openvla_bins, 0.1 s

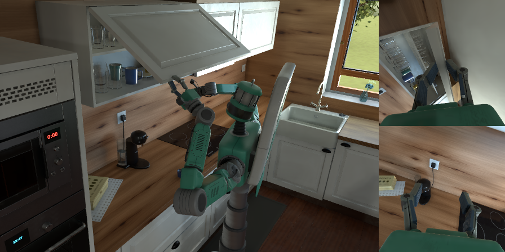R -52 -197 2167, -87 18 47, 39 -35 85, 79. L -68 -193 1379, -61 -75 26, 51 -61 -60, 20. Base. Camera 1211, 4 -92 -39

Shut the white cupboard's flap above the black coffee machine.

126 143 136 128 128 128 175 119 138 139 133 125 135 0 128 128 128
